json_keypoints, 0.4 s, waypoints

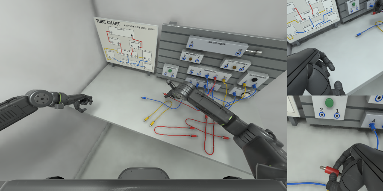R 555 -143 70, 13 54 -83, 75 -60 -28, 2, tips 15 28 90, 15 48 92, 5 38 53, -8 35 47, -18 35 42. L 436 291 121, -15 -34 -93, -92 40 0, 14, tips 14 -21 90, 14 -59 91, 5 -37 62, -8 -34 56, -18 -33 51. Base. Head 0 52. Camera 129 1 612, 62 0 -78, 0 -100 0
{"right": {"points": [540.1, -208.4, 169.9, 547.1, -136.4, 73.6, 563.9, -149.8, 67.4], "thumb": [14.8, 27.9, 90.3], "index": [15.3, 48.1, 91.7], "middle": [5.4, 37.5, 53.0], "ring": [-8.0, 35.3, 46.8], "little": [-18.4, 35.2, 42.5]}, "left": {"points": [454.5, 332.2, 232.1, 420.6, 297.9, 120.9, 452.0, 284.1, 120.9], "thumb": [13.8, -20.8, 90.2], "index": [14.2, -58.7, 91.2], "middle": [5.4, -36.7, 62.2], "ring": [-8.3, -33.8, 55.6], "little": [-18.1, -32.9, 50.7]}, "base": [0.0, 0.0, 0.000], "head": [-0.001, 0.900]}

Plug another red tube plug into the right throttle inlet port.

{"right": {"points": [488.1, -280.6, 244.0, 522.6, -184.8, 179.8, 533.4, -197.8, 169.2], "thumb": [16.1, 40.9, 84.3], "index": [17.7, 36.1, 84.6], "middle": [5.4, 37.6, 52.9], "ring": [-9.0, 36.1, 46.9], "little": [-18.3, 35.1, 42.4]}, "left": {"points": [454.3, 331.8, 232.4, 420.4, 297.7, 121.1, 451.9, 283.8, 121.1], "thumb": [13.8, -20.7, 90.1], "middle": [5.4, -36.6, 61.9], "ring": [-8.3, -33.7, 55.7], "little": [-17.9, -32.9, 50.5]}, "base": [0.1, -0.1, 0.000], "head": [-0.002, 0.897]}
